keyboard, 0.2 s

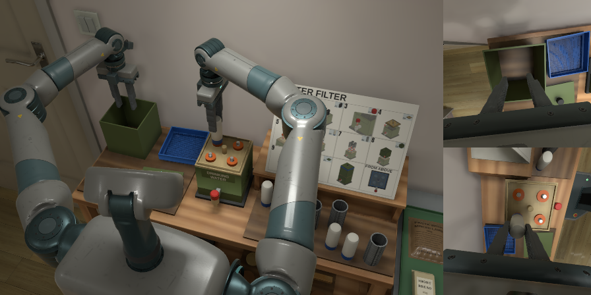R -57 925 992, 0 100 0, -38 0 -93, 36. L -378 977 1161, 0 100 0, 96 0 -29, 46. Base. Camera 1175, -3 72 69, 100 4 0

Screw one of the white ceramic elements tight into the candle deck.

R> e17 x8
